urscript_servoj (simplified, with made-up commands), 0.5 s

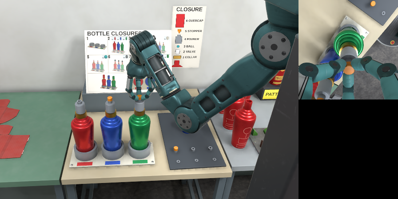R joints -38 28 109 -26 -104 -153, 460 241 282, 0 0 -100, -100 4 0, 10, tips 0 -12 151, 12 7 151, -12 7 151. Torso joints 755. Base. Camera -422 391 839, 82 -18 -54, -19 -98 2
servoj([-0.6687, 0.4872, 1.9106, -0.4486, -1.8079, -2.6693])
rq_move(238)
set_thumb([0.000, -0.012, 0.151])
set_index([0.012, 0.007, 0.151])
set_middle([-0.012, 0.007, 0.151])
set_torso([0.755])
set_base([0.000, 0.000, 0.0000])

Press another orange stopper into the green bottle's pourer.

servoj([-0.6679, 0.5156, 1.9342, -0.4543, -1.8535, -2.6928])
rq_move(186)
set_thumb([0.000, 0.021, 0.126])
set_index([-0.029, -0.015, 0.112])
set_middle([0.029, -0.016, 0.111])
set_base([0.000, 0.000, -0.0004])
